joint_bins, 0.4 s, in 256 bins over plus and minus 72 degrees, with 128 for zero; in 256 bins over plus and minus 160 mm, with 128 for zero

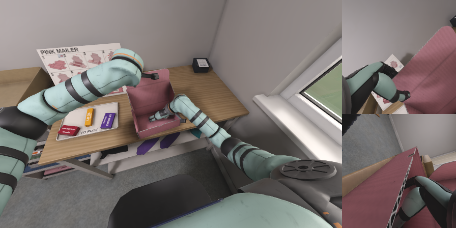R joints 31 22 -23 94 77 -82 -42, 500 -81 808, 36 3 -93, -2 100 2, 81, tips 6 -15 100, 15 95 101, 3 94 103. L joints 80 28 -55 102 70 -127 122, 553 11 1058, 28 4 -96, -95 -10 -28, 26, tips 13 -17 105, 17 -57 105, 4 -55 106. Torso joints 251. Base. Camera 125 -23 1369, 56 -19 -80, -28 -96 3

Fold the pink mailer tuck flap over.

128 128 128 128 128 128 128 255 128 133 130 128 126 128 129 127 128 127 127 123 132 116 129 132 31 128 123 128 128 133 128 128 134 128 128 128 128 128
